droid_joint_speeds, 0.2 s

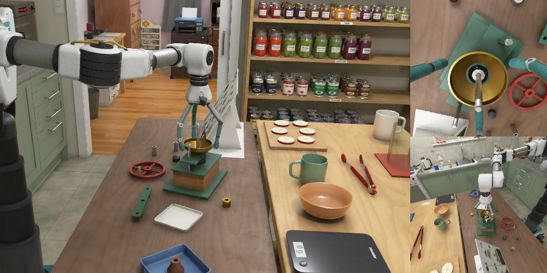R joints 84 21 -90 81 85 -87 -97, 658 -57 148, 0 0 -100, -92 40 0, 114, tips 0 -64 199, 55 32 200, -54 32 199. Torso joints 474. Base. Camera 564 -1395 700, 8 93 -37, 100 -8 3

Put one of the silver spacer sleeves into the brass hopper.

[0.10, 0.03, 0.06, 0.07, 0.07, -0.12, 0.03, 0.35, 0.000, 0.000, 0.000, 0.000, 0.000, 0.000, 0.000, 0.000, 0.000, 0.000, 0.000, 0.000, 0.00]
